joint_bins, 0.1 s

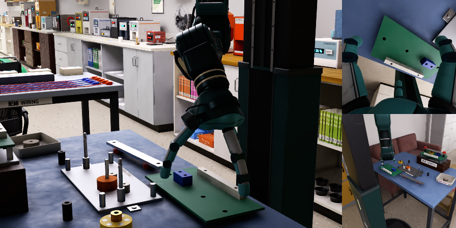R joints -55 5 93 25 -66 139, 265 336 906, 0 -1 -100, 4 -100 1, 148, tips 0 -92 148, 79 45 149, -79 46 149. Torso joints 843. Base. Camera 681 1061 1202, -40 -89 -21, -91 41 -1

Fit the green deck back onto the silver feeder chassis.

128 129 126 128 129 127 255 128 128 128 128 128 128 128 128 128 128 128 128 128
